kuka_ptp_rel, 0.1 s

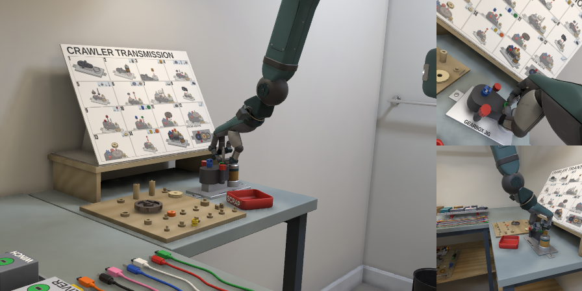R joints 18 62 101 -23 7, 616 -157 67, 7 6 -100, 92 -40 4, 4, tips 18 33 107, 19 59 108, 7 45 63. Torso joints 852. Base. Camera 125 1036 336, 39 -91 -17, -92 -40 5

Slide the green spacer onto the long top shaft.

GRIP(7.6)
SET_thumb({thumb_x 0.2, thumb_y -2.0, thumb_z 0.0})
SET_index({index_x 0.1, index_y 3.0, index_z 0.1})
